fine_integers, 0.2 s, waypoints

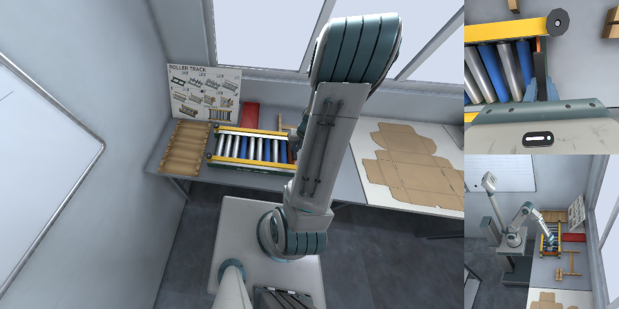R 450 -83 99, 0 0 -100, 0 -100 0, 17. Base. Camera -9 160 732, 52 7 -85, 14 -99 0
45016,-8343,9930,-31413,-48,5,1710,0,0,0

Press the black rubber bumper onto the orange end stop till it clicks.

45000,-8324,9898,-31408,-52,-1,0,1,-1,2
